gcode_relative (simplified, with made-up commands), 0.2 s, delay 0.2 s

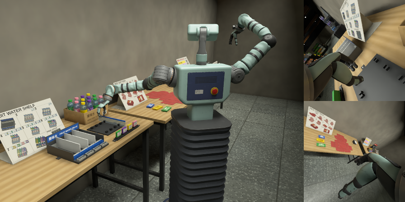R 382 -410 611, 0 0 -100, 100 0 0, 81, tips 13 -10 103, 18 89 104, 3 90 105. L 339 616 108, -3 2 -100, 71 -71 -4, 26, tips 13 -20 105, 17 -59 105, 3 -59 105. Base. Camera -1418 581 759, 94 -18 -30, -19 -98 0

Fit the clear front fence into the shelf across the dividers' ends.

T2 G91 G1 X32.5 Y-19.0 Z-13.0 A-0.3 B-0.4 C1.6 S26.2
